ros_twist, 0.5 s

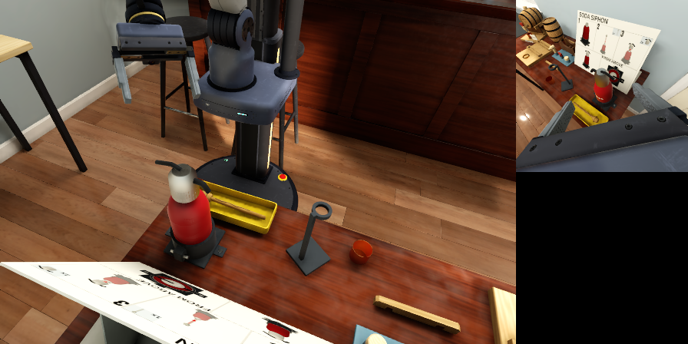R 504 75 300, 60 52 -61, 73 -66 16, 110. Camera 893 398 590, -67 -23 -71, -36 93 4

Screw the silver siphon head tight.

finished: true
